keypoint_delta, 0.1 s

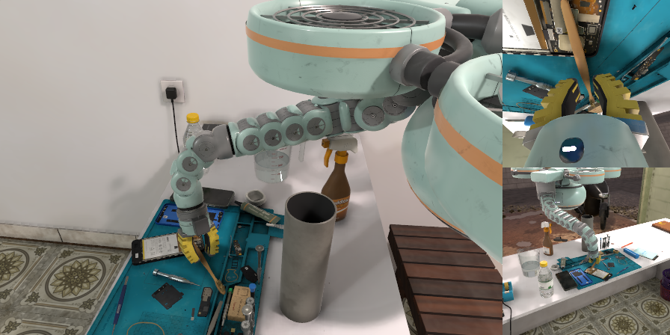R -121 634 591, 17 94 -30, 87 1 50, 22. Camera 673, 0 55 83, 100 1 0

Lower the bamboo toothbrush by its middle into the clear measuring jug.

R499502504507498496500498491
